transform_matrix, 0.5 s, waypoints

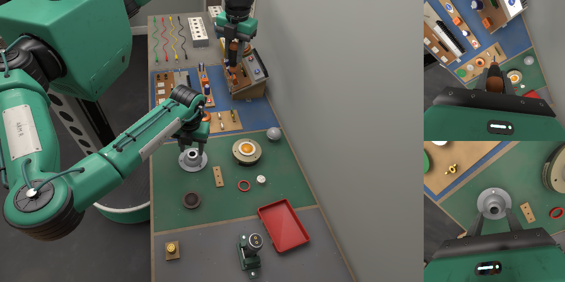R 504 -162 869, 0 -1 -100, 99 10 0, 52. L 563 86 1074, 0 1 -100, 97 -24 0, 29. Base. Camera 709 -579 1497, -19 59 -78, 95 32 0
right matrix: -0.104 0.995 0.002 0.504 0.994 0.104 -0.010 -0.162 -0.010 0.001 -1.000 0.869; gripper: 0.052
left matrix: 0.244 0.970 0.001 0.563 0.970 -0.244 0.009 0.086 0.009 -0.001 -1.000 1.074; gripper: 0.029
base: 0.000 0.000 0.000

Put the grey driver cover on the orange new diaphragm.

right matrix: -0.105 0.994 0.002 0.504 0.994 0.105 -0.010 -0.162 -0.010 0.001 -1.000 0.839
left matrix: 0.244 0.970 0.002 0.563 0.970 -0.244 0.007 0.086 0.007 0.000 -1.000 1.075; gripper: 0.000
